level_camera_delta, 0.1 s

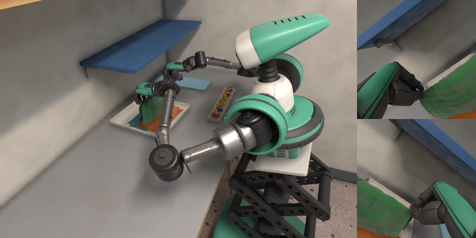R -89 572 1193, -43 90 11, -82 -43 37, 0, tips 14 40 125, 21 52 126, 4 50 126, -12 48 122, -28 49 109. L -187 572 1011, -34 89 31, 75 45 -49, 0, tips 15 -39 125, 23 -51 126, 4 -51 126, -13 -47 121, -28 -49 109. Base. Camera 760, -3 56 83, 100 5 0

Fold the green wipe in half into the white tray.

R479504525504500508500t502521492i499488495m501494497r500500500l500500500 L478504524505500508500t502478492i497512495m501506497r500499500l500500500 B500500500
